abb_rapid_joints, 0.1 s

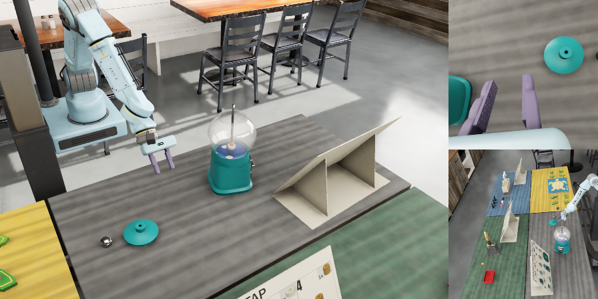R joints 95 35 17 114 -137 19 -53, 120 -589 172, 0 -68 -73, -100 -2 1, 36. Torso joints 520. Base. Camera -202 -1424 879, 45 68 -58, 84 -53 3
MoveAbsJ [95.3,34.9,16.7,114.2,-136.7,19.5,-53.1], vmax, fine, tool0;
g_MoveTo 36.2;
Set_torso [520.4];
Set_base [0.0,0.0,0.0];

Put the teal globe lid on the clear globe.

MoveAbsJ [98.3,38.2,15.9,113.0,-138.2,22.9,-51.1], vmax, fine, tool0;
g_MoveTo 39.2;
Set_base [-0.2,0.0,0.0];
